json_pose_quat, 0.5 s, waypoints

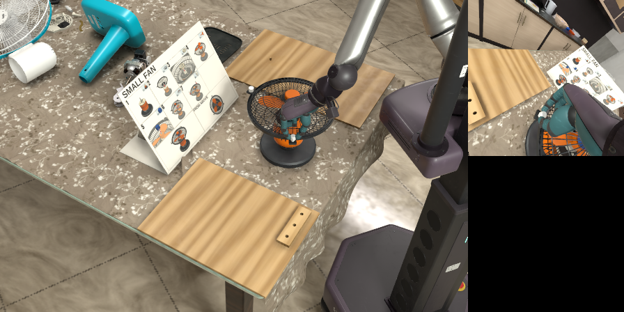R 207 390 199, 0 0 -100, 39 92 0, 3, tips 15 33 124, 16 58 125, 6 44 64, -10 41 57, -22 41 52. Base. Camera -839 946 1391, 64 -23 -74, -35 -94 -1
{"arm": {"position": [0.207, 0.390, 0.199], "rotation": [0.001, -0.197, -0.980, 0.001], "gripper": 0.003, "thumb": [0.015, 0.033, 0.124], "index": [0.016, 0.058, 0.125], "middle": [0.006, 0.044, 0.064], "ring": [-0.010, 0.041, 0.057], "little": [-0.022, 0.041, 0.052]}, "base": [0.000, 0.000, 0.000]}

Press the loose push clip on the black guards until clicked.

{"arm": {"position": [0.207, 0.390, 0.207], "rotation": [0.001, -0.188, -0.982, 0.001], "gripper": 0.000, "thumb": [0.016, 0.048, 0.119], "index": [0.018, 0.042, 0.119], "middle": [0.006, 0.045, 0.063], "ring": [-0.010, 0.044, 0.056], "little": [-0.021, 0.041, 0.051]}}
